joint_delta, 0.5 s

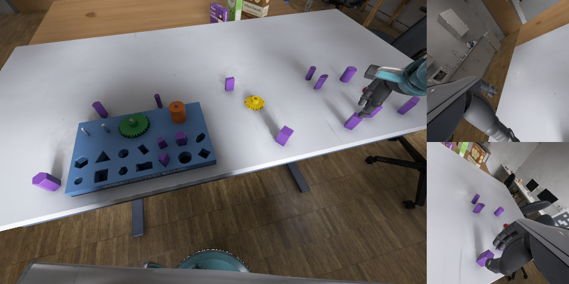R joints 103 71 -92 115 54 -78 77, 541 -377 81, 0 1 -100, 88 -47 0, 31, tips 15 24 125, 21 70 125, 4 70 125. L joints 120 96 -77 126 67 -114 79, 373 516 222, 0 0 -100, -44 -90 0, 96, tips 15 12 123, 21 -106 124, 4 -106 125. Torso joints 207. Camera 182 3 427, 55 3 -83, 5 -100 0

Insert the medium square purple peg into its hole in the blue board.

R481502493495480517511499t500500500i500500500m500500500
